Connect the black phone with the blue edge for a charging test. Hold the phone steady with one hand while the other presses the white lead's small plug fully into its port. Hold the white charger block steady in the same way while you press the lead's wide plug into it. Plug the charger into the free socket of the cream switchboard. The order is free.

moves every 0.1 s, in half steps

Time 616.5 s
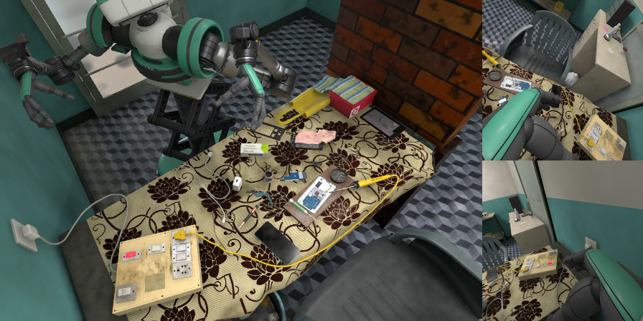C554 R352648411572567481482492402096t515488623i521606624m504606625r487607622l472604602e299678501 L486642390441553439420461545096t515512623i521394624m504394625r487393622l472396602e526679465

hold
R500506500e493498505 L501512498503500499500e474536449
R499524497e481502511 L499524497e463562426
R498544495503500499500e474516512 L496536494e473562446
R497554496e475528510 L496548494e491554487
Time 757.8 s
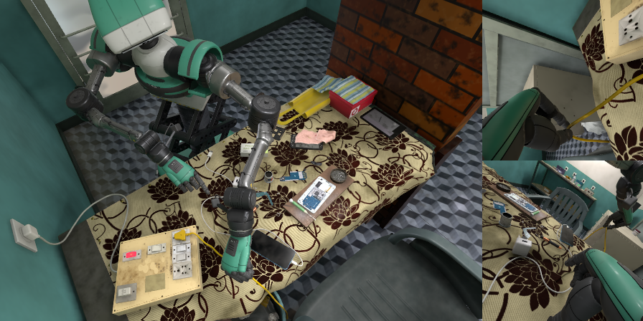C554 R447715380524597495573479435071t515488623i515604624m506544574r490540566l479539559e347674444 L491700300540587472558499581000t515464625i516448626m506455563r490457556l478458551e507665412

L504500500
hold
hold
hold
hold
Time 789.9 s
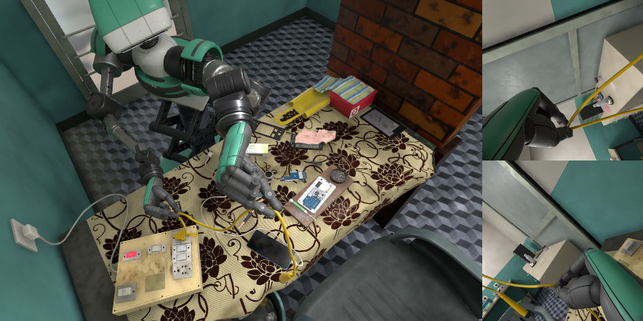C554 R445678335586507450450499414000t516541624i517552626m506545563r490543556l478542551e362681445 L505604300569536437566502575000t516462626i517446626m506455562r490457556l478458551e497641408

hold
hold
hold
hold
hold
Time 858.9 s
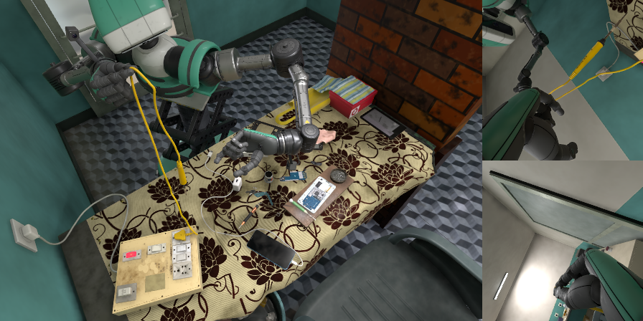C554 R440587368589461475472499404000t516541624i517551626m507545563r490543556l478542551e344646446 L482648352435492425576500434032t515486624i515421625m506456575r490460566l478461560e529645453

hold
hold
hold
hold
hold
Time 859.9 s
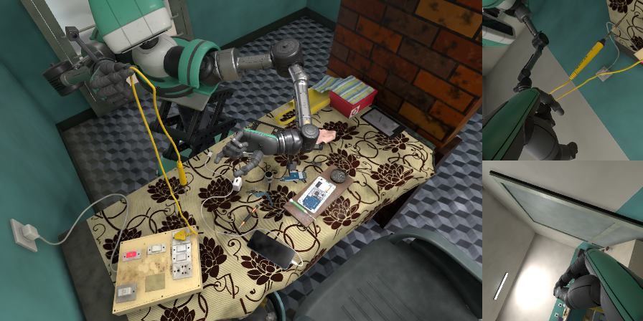C554 R440587368589461475472499404000t516541624i517551626m507545563r490543556l478542551e344646446 L482648352435492425576500434032t515486624i515421625m506456575r490460566l478461560e529645453

hold
hold
hold
hold
hold
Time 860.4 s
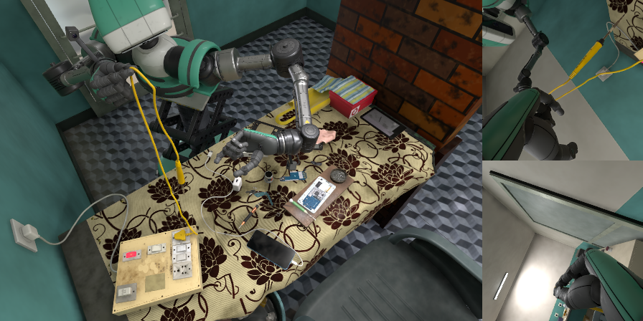C554 R440587368589461475472499404000t516541624i517551626m507545563r490543556l478542551e344646446 L482648352435492425576500434032t515486624i515421625m506456575r490460566l478461560e529645453

hold
hold
Lt500501501i500498501m500500501
Lt500507501i502491501m499499513
Lt500516501i505485501m498485535
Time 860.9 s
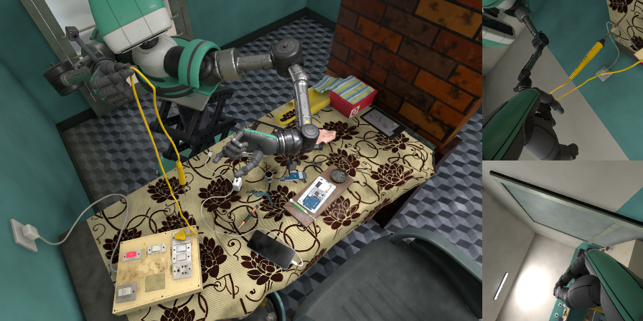C554 R440587368589461475472499404000t516541624i517551626m507545563r490543556l478542551e344646446 L482648352435492425576500434040t515490625i516415626m506457583r490460566l478461560e529645453

Lt500522499i506479499m499454547
Lt500519498i506485499m501442535
Li504490498m502458513
Lm501477501
hold
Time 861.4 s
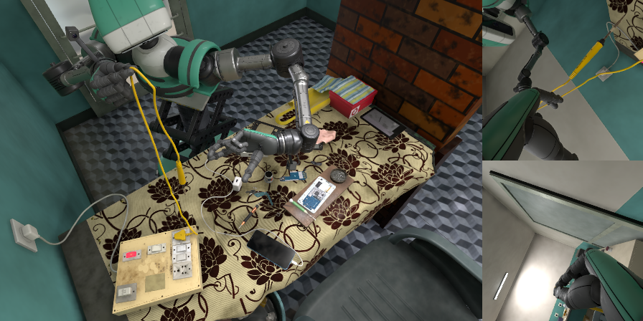C554 R440587368589461475472499404000t516541624i517551626m507545563r490543556l478542551e344646446 L482648352435492425576500434096t515512623i523395624m506396626r490460566l478461560e529645453

hold
hold
hold
L499502502i500501500m500501499
L492512512501500503500t500495501i500506501m500506499
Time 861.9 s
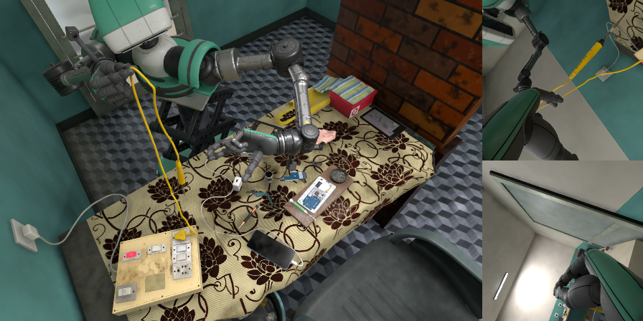C554 R440587368589461475472499404000t516541624i517551626m507545563r490543556l478542551e344646446 L482649352435491425576500434096t515512623i523396625m506395625r490460566l478461560e529645454

L482526522503498508500t500489501i500511501m500512500
L470544537504498511500t500488501i500514500m500513500
L463558546504498513500t500488500i500512500m500513500
L459564551504496513500t500488500i500511500m500512500
L458566553504496513500t500494500i500506500m500505500
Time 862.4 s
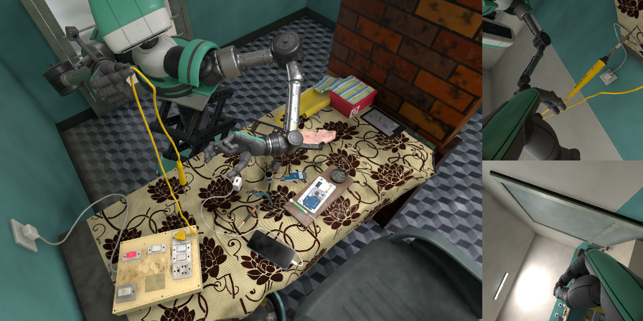C554 R440587368589461475472499404000t516541624i517551626m507545563r490543556l478542551e344646446 L474662362438487422577510437064t515493624i523415625m506414625r490460566l478461560e530644462

L456564552504498513500t500494500i500505500m500505500
L457560550504498513500t500498500i500501500m500501500
L456554543504498511500t500492500i500503500m500504500r500500499l501500499
L454546538504500506500t499500500i501500500m501500500r500499500l501500500
L451538531504502504500t500493500i500505500m500504500r500500499l501500499
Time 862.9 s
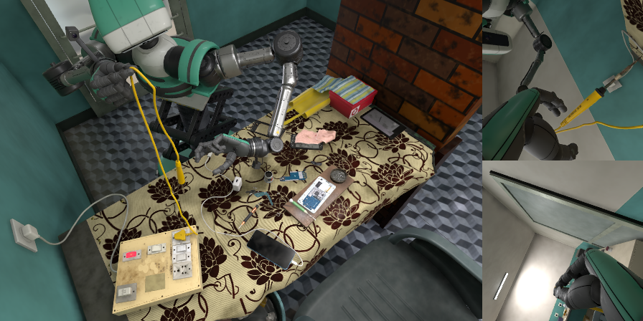C554 R440587368589461475472499404000t516541624i517551626m507545563r490543556l478542551e344646446 L462676374441484421577520439055t515488625i524418625m506417625r490460566l479460559e530645466

L451530527t500501500i501500500m500501500r500500501l500501500
L451524522i500499500
L453518519i500498500l500500501
L461514516502502501500
L472510511e504512497
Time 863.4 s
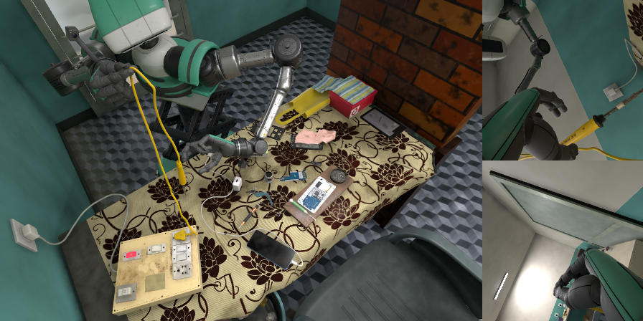C554 R440587368589461475472499404000t516541624i517551626m507545563r490543556l478542551e344646446 L452681378441485421576522439055t515488625i524418625m506419625r490460566l479461560e530647464

L486504506e501510498
hold
hold
hold
hold
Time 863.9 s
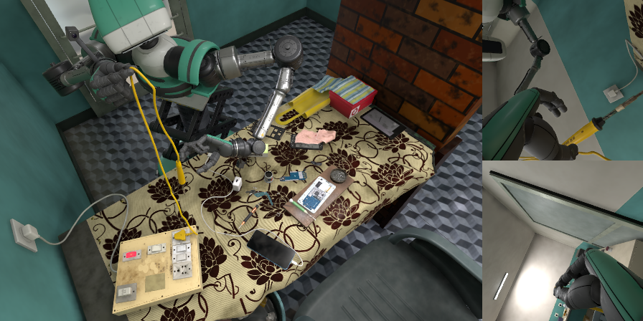C554 R440587368589461475472499404000t516541624i517551626m507545563r490543556l478542551e344646446 L450682379441485421576522439055t515488625i524418625m506419625r490460566l479461560e531648464

hold
hold
L496498491t500497500i500503500m500503500
L489496481500498500500t500495500i500505500m500505500
L485494472t500495500i500505500m500505500
L483494471500498500500t500495500i500505500m500505500
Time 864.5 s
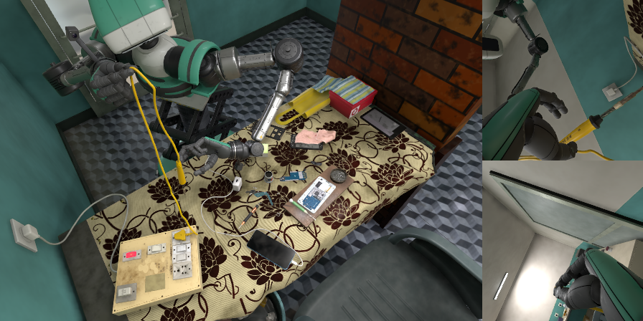C554 R440587368589461475472499404000t516541624i517551626m507545563r490543556l478542551e344646446 L448681376441485420576522439046t515484625i524423625m506423625r490460566l479461560e531650461

L483494471t500496500i500505500m500505500
L483494471500498500500t500496500
L486494475t500495499r500500499l500500499
L489496481t500499500
hold
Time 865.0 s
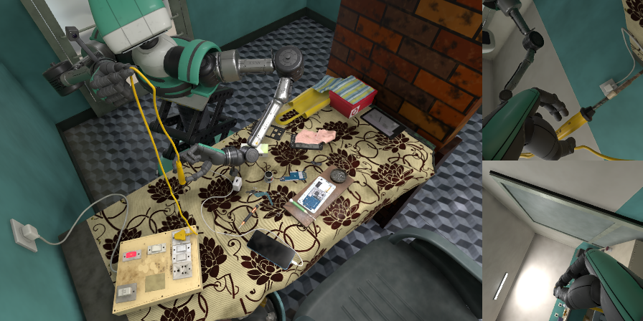C554 R440587368589461475472499404000t516541624i517551626m507545563r490543556l478542551e344646446 L444680369442485420577522440036t515478624i524428625m506428625r490460566l479461559e530652455

L498498499t500501500
Lr500500501l500500501
hold
Lt500498500i500503500m500503500
Lt500492500i500508500m500508500
Lt500489500i500512500m500512500
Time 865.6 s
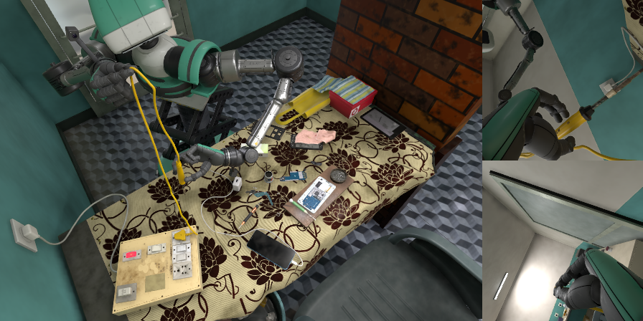C554 R440587368589461475472499404000t516541624i517551626m507545563r490543556l478542551e344646446 L444680368442485420577522440027t515474624i524433626m506433625r490460566l478461560e530652455

Lt500489500i500511500m500511500
Lt500497500i500506500m500505500
Lt500498499i500502499m500501499r500500499
Lt501490497i499504498m500504498r500500498l501500498
Lt502482494i498507497m500507496r500500497l501500497
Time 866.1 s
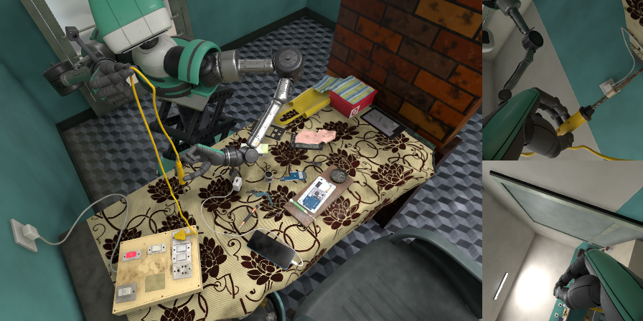C554 R440587368589461475472499404000t516541624i517551626m507545563r490543556l478542551e344646446 L444680368442485420577522440016t515470624i524439625m506439625r490460565l479461559e530652455

Lt502481493i498509497m500508496r500500497
Lt502481494i498511497m499509496r500500497l501500497
Lr500500497
Lr500500497l500500498
Lr500500497l500500498
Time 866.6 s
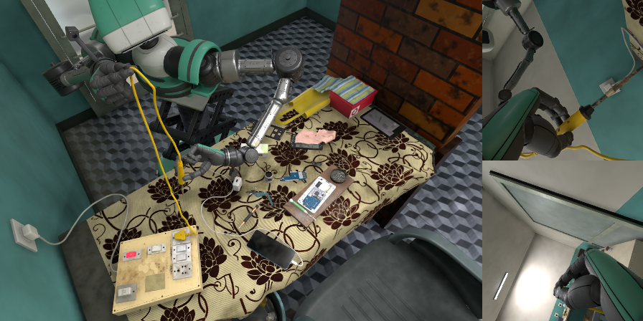C554 R440587368589461475472499404000t516541624i517551626m507545563r490543556l478542551e344646446 L444680368442485420577522440014t515469624i523439626m506440625r490460561l479461555e530652455

hold
Lt501482494r500499497l500499498
hold
hold
Lr499499499l500499498
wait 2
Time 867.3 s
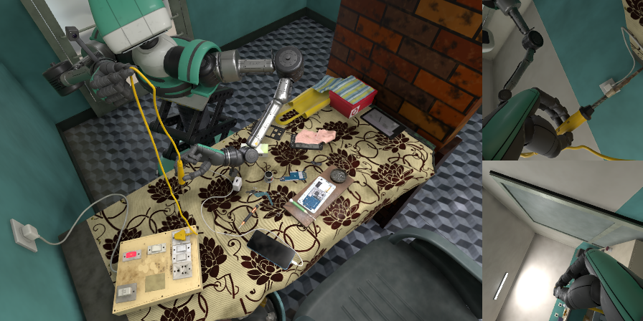C554 R440587368589461475472499404000t516541624i517551626m507545563r490543556l478542551e344646446 L444680368442485420577522440014t515469624i523439626m506440625r490459557l478459551e530652455

R503500499 L515494492500496496500r500499499l500499499
R504502496 L531486482500494491500
R507502495 L549478473499492488500
R507504495 L559472467498492486500
R506504496 L563468464499492484500
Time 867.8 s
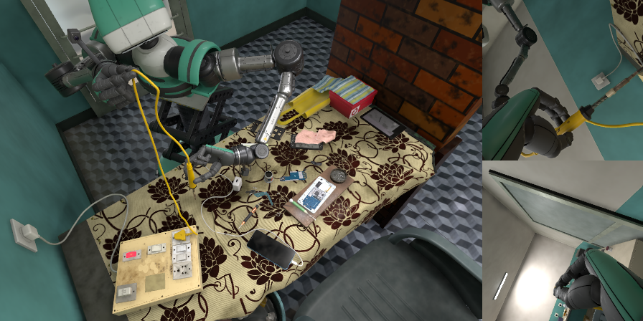C554 R441588367589461475472499404000t516541624i517551626m507545563r490543556l478542551e345646445 L455676362445490417582514444014t515469624i523439626m506440625r490458556l478458550e530649458

R505504494 L563468464499490484500
R505504494 L563466464498490486500
R507504495 L561464463500490487500
R507504495 L556458463501488489500
R505504494 L553454466500488491500
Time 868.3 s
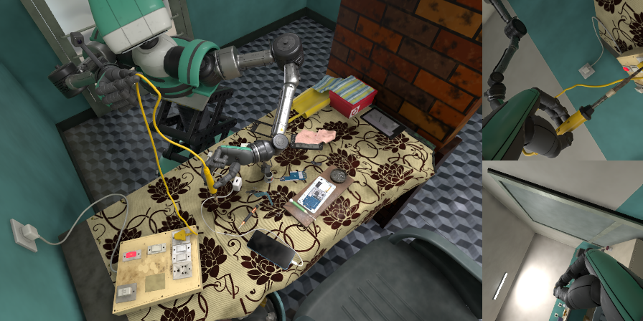C554 R443589365589461475472499404000t516541624i517551626m507545563r490543556l478542551e347647445 L470667352452496412588504452014t515469624i523439626m506440625r490458556l478458550e530644460

R505504494 L549448469499488493500
R507504495 L545444469499488493500
R507504495 L543440468500488496500
R505504494 L539438471499488497500
R505504494 L537436471498486499500
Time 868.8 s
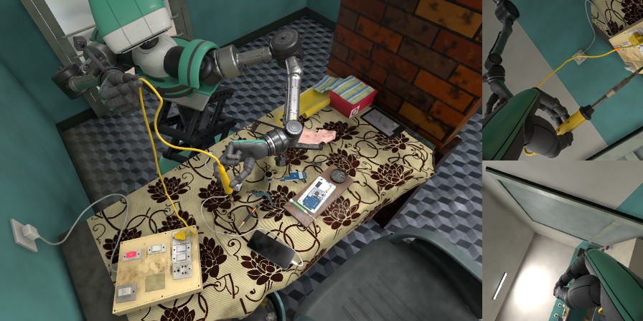C554 R444590363589461475472499404000t516541624i517551626m507545563r490543556l478542551e350648444 L481654344460498408592500460014t515469624i523439626m506440625r490458556l478458550e528641460

R507504495 L534434472500486500500
R507504495 L530430475500486500500
R505504494 L524428479500488500500
R504504496 L521426481502486501500
R506504496 L517424484503486499500
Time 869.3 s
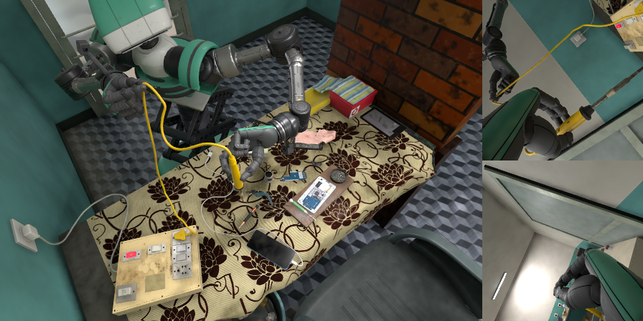C554 R446592361589461475473499404000t516541624i517551626m507545563r490543556l478542551e352649444 L489634337473500404596500473014t515469624i523439626m506440625r490458556l478458550e527636459

R507504495 L511420487503486499500
R505504494 L506420492504486500500
R505504494 L503418495504486500500
R504504496 L496418498504486500500
R504502496 L493418501504486500500
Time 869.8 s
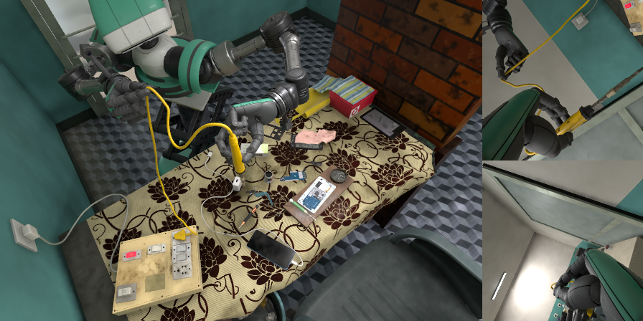C554 R448593360589461475472499404000t516541624i517551626m507545563r490543556l478542551e354650443 L490614334484504401599500484014t515469624i523439626m506440625r490458556l478458550e522625459

R504502496 L491418504505488498500
L491418504507488499500t501482494i499511496m500508497r500499500
L489418504507488499500e466454501
L487422503504488500500e473468495
L490430502504488500500e479478492
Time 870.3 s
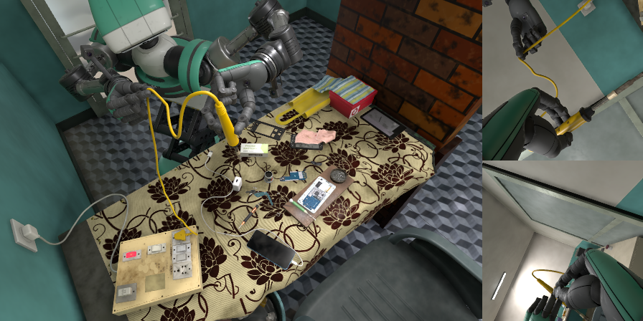C554 R448593359589461475472499404000t516541624i517551626m507545563r490543556l478542551e355650443 L487594335495510401600499495014t514469624i524440625m506439625r490457556l478458550e513613460

L495446502504490500500e484484492
L497462501
L499482502500498500500
hold
hold
hold
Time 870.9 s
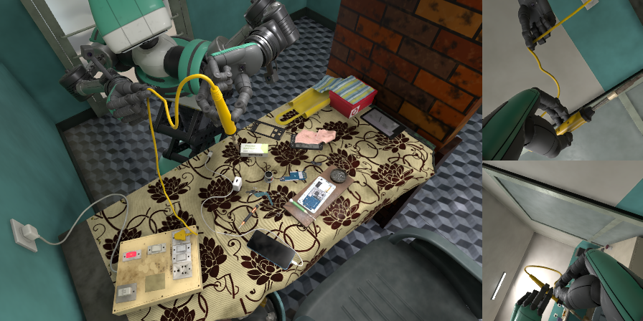C554 R448593359589461475472499404000t516541624i517551626m507545563r490543556l478542551e355650443 L487587335499512401600499499014t514469624i524440625m506439625r490457556l478458550e510610458

hold
R501494498 L495486502496498500500e504504500
R504490497 L489472504491496500500e507508499
R506488496 L487460504489496499500e506508496
R506490496 L484454505487494500500e504504497
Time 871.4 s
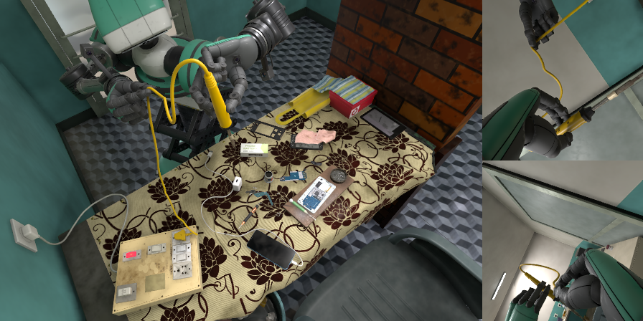C554 R449591358589461475472499404000t516541624i517551626m507545563r490543556l478542551e357648443 L485581335501506400600499501014t514469624i524440625m506439625r490457556l478458550e511612458

R506488496 L482450504485494499500e498498499
R506490496 L479450505485494499500t503482494e496498498
R504488496 L482452504485494499500e498500495
R504488496 L485456504487494500500
R504490496 L489466504488496501500
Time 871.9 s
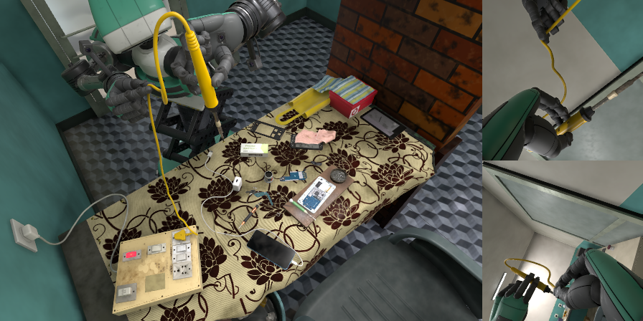C554 R451589357589461475473499404000t516541624i517551626m507545563r490543556l478542551e360645444 L481569336507494400600499507014t514469624i524440625m506439625r490457556l478458550e511611457

R505492498 L492476503
R503494499 L495488502496500500500
hold
hold
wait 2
Rt501521492i504479491
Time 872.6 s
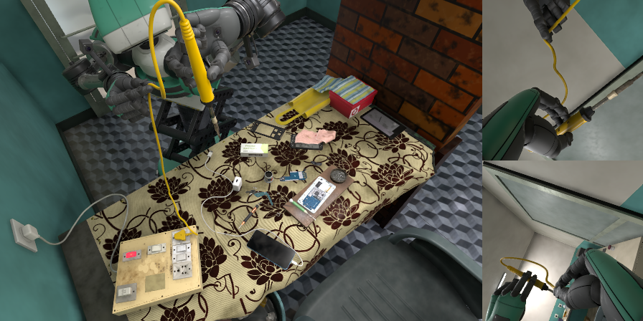C554 R451588356589461475472499404000t516541624i517551626m507545563r490543556l478542551e361644444 L480567336507491401600499507014t514469624i524440625m506439625r490457556l478458550e510610457

Rt500511495i502489495m500500502r500499502l500499501
Rt499493499i499511501m500499507r500498505l500499503
Rt499480500i498521500m500499507r500496507l501497506
Rt500478500i498524499m500500506r500498507l501498507 Lt504482494
Ri499517499m500500502
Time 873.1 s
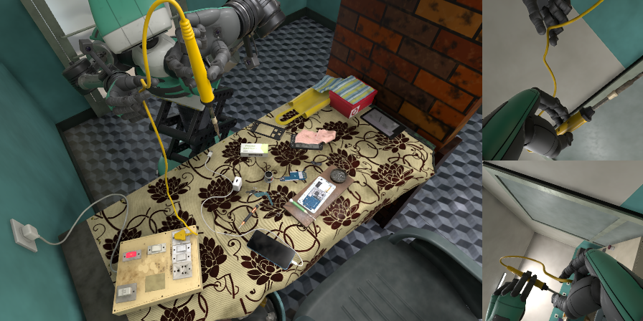C554 R451588356589461475472499404016t515525624i515569626m507544570r490540563l479539557e361644444 L480567336507491401600499507014t515469624i524440625m506439625r490457556l478458550e510610457

Rt500494500i500506500m500500502r500501503
Rm500500503r500500502
hold
Ri500499500
L503498499500498500500
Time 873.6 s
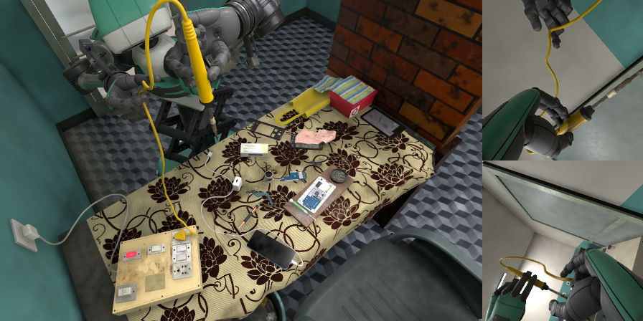C554 R451588356589462475472499404025t515519624i515575625m507544574r490540566l479539559e361644444 L480567336507491401600499507014t516469624i524440626m506440625r490457556l478458550e510610457

R496502504 L516502495504492502500
R489504508 L530508488508486502500e496496498
R481508511 L545512482513482502500e497496492
R476510512 L554514478516478504500e492494489
R469514518e453514499 L557518475515476505500e488492487
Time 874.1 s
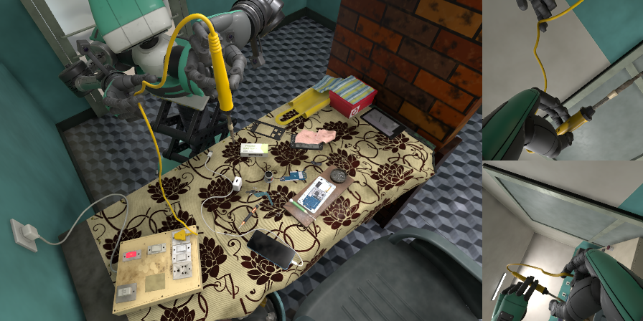C554 R448590358589461475472499404025t515519624i515575625m507544574r490540566l479539559e356647444 L489570332519499402598500519014t515469624i524440626m506440625r490457556l478458550e509609456

R462518521e446516500 L557520475515474505500e489494486
R457520523 L555522479517474506500e490494484
R455520527 L555524480517476506500e492496485
R453522528 L554532482516476508500t508482494m499512495e496500485
R453522528i500498500 L553536484515476510500e498502486
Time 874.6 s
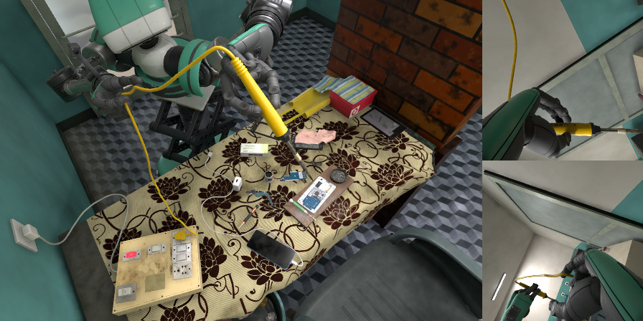C554 R437595365589461475472499404025t515519624i515575626m507544574r490540566l479539559e342652445 L504577327540514409592500540013t512468623i524443625m506437626r490457556l478458550e507609452

R454522524 L551542488517478511500e500506487
R454520524i500497499e454534511 L550542489516478513500t510482495i498506498m499513495e500502487
R457520523i500495499e461542512 L550546489518480513500t513483495m499517493
R464516522i500499500e473542509 L542548492518480513500t505482494m500510495
R470514519i500501500e480540508 L541548494516480513500t500481494i499508497m500507497e498502490
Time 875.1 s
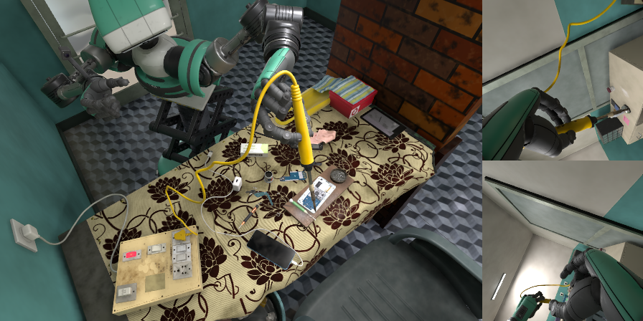C554 R426600371589461475472499404024t515519624i515573625m507544574r490540566l479539559e331661448 L517590324553531421583500556012t520469624i523442625m506442624r490457556l478458550e506609449

R474510516e485536508 L541548494515482510500
R480510512e488530505 L541552494515482510500
R484508510e491524504 L538546495515484510500
R487506507e496518504 L529534496512486508500t499482493
R493502505e498514504 L519522498506490505500
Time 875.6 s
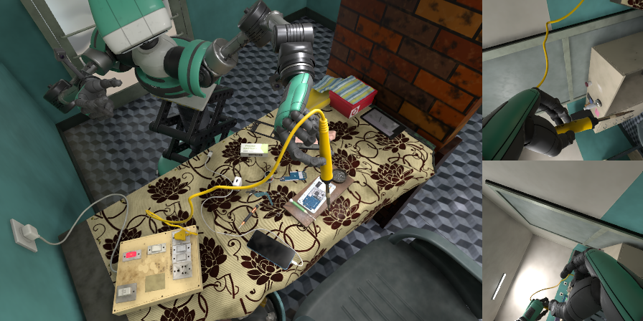C554 R421603374589461475472499404025t515519624i515574625m507544574r490540566l479539559e328668450 L527603323561546435573499568012t518468624i524442625m506441625r490457556l478458550e506610445

R496500504e502508501 L509510500
Re500506500
hold
hold
Lt500482494i498507497m500509495
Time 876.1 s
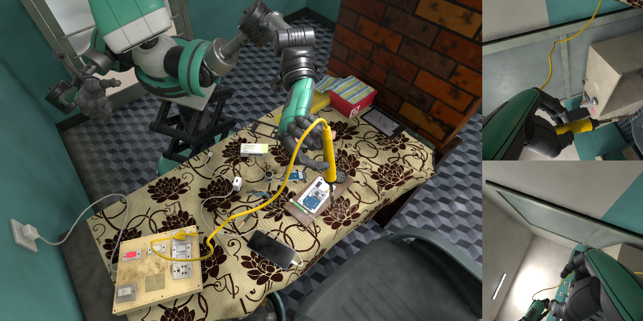C554 R421603374589461475472499404025t515519624i515574625m507544574r490540566l479539559e328669450 L529604322562547437572499570012t517468624i524442625m506440626r490457556l478458550e506610445

L501496503
hold
hold
hold
hold
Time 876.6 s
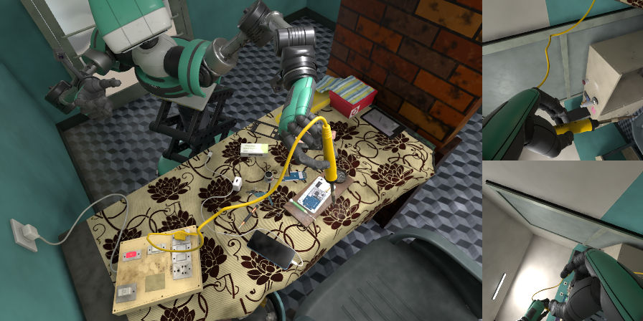C554 R421603374589461475472499404025t515519624i515574625m507544574r490540566l479539559e328669450 L529604323562547437572499570013t516468624i523442624m506440625r490457556l478458550e506610445

hold
Lt499482494i500506498
hold
hold
hold
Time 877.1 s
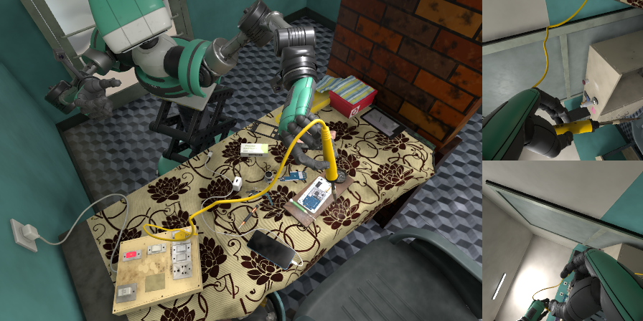C554 R421603374589461475472499404025t515519624i515574625m507544574r490540566l479539559e328669450 L529604323562547437572499570013t515468624i524443624m506439625r490457556l478458550e506610445

hold
hold
hold
hold
hold
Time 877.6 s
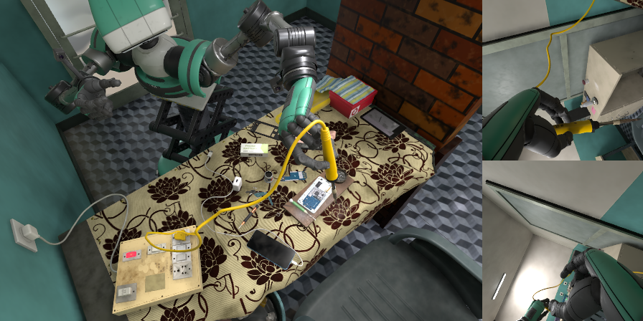C554 R421603374589461475472499404025t515519624i515574625m507544574r490540566l479539559e328669450 L529604323562547437572499570013t515468624i524443624m506439625r490457556l478458550e506610445

hold
hold
hold
R500498504500500504500 L505506507504500502500
R497498505503500508500 L512514513508498506500
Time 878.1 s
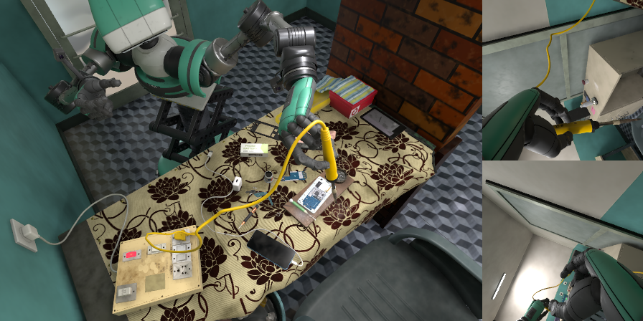C554 R421603374589462475472499404025t515519624i515574625m507544574r490540566l479539559e328669450 L529604323562547437572499570013t515468624i524443624m506439625r490457556l478458550e506610445

R495498511504500513500 L517520515510498512500
R496498513505500516500 L520524519512498513500t502482494i498505499m500511495
R495496515505500521500 L521526520512496513500
R494496517506500523500 L521524520512496513500
R494498517508500524500 L521524520511496514500
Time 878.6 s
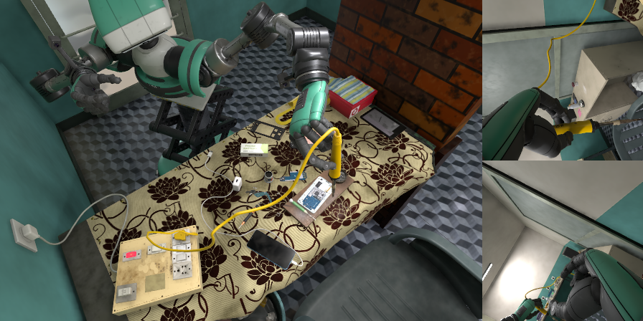C554 R419603377594477473472499404025t515519624i515574625m507544574r490540566l479539559e320656454 L534611327558560444570499571013t515468624i523443625m507439625r490457556l478458550e508612445

R494502517508498524500 L521524521511496514500
R495502515508496524500e478430531 L523526521512496513500
R493504514508496524500e481432533 L521526520512498513500
R494506513506496523500e483440534 L521526520512498513500
R494510513506496523500e489452526 L521526520512496513500
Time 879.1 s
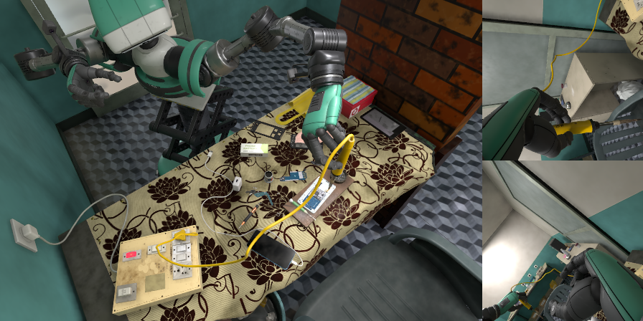C554 R418605381597499475475500403025t515519624i515574625m507544574r490540566l479539559e314640462 L539618333551571452568500573013t515468624i523443625m507439625r490457556l478458550e510614445

R495512511508494524500e494462521 L523526521512496513500e502504496
R496516509508492524500e496474516 L523526521512496513500e509512496
R496518509507490521500e500484509 L523526521509496513500e513516497
R496522507507488521500 L523530521509494513500
R496524504505488521500 L524532523509494513500
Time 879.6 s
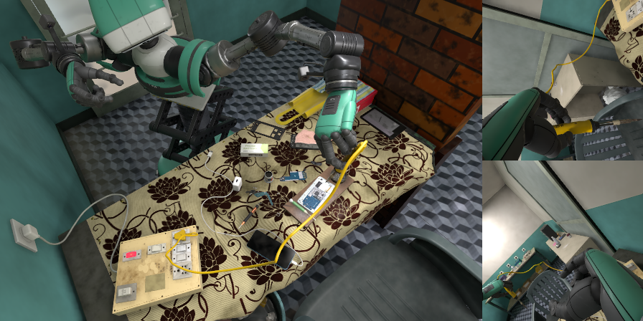C554 R417611383596520482481502402025t515519624i515574625m507544574r490540566l479539559e314634465 L545626338544581461565501576013t515468624i523443625m507439625r490457556l478458550e513617444

R496526503505486521500 L523530525509494513500
R496532503504484520500 L525530526508494515500
R497534501502484519500 L525532526506494514500
R498538499503482517500 L525532526506492514500
R499540497503482517500 L525532526506492514500
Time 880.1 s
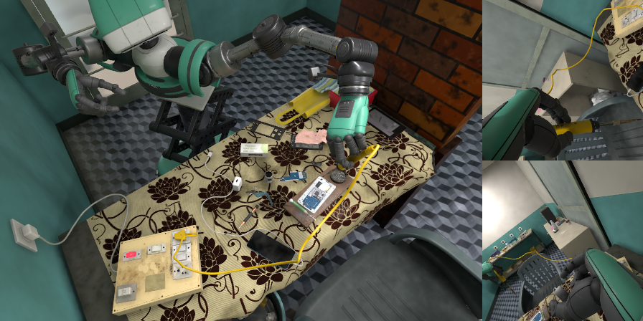C554 R416620384593536496494504400025t515519624i515574625m507544574r490540566l479539559e315639462 L552635345535588469560504580013t515468624i523443625m507439625r490457556l478458550e516621447

R498544495501480516500 L525534526505492516500
R499544493497480514500 L524534528504492515500i500504499m499512495
R498546490498480513500e510526485 L526534529503490513500
R500548491496480512500e513522484 L526534529503490513500
R500550491496480512500 L526534529504490515500
